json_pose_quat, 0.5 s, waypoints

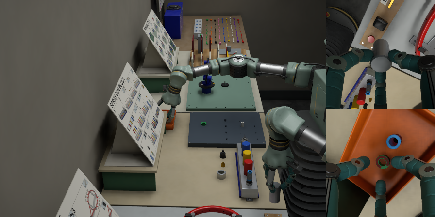R 738 -352 19, 33 -6 -94, -94 10 -33, 41, tips 0 -27 147, 23 13 147, -27 16 148. L 380 422 172, 0 0 -100, 57 82 0, 26, tips 0 21 146, 18 -10 146, -18 -10 146. Base. Camera 693 1539 1037, 2 -89 -46, -100 0 -5
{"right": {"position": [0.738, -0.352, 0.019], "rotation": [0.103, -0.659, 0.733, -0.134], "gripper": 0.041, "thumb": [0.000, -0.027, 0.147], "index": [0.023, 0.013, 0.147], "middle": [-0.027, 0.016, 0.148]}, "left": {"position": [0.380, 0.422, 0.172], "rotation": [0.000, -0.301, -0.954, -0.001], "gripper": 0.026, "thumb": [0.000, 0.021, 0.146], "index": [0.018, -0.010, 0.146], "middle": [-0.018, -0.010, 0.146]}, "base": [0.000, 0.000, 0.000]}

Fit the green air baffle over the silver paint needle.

{"right": {"position": [0.550, -0.292, 0.044], "rotation": [0.000, -0.462, 0.887, -0.002], "gripper": 0.039, "middle": [-0.024, 0.013, 0.147]}, "left": {"position": [0.379, 0.422, 0.172], "gripper": 0.011, "thumb": [0.001, 0.007, 0.139], "index": [-0.003, 0.000, 0.134], "middle": [0.003, 0.000, 0.135]}}
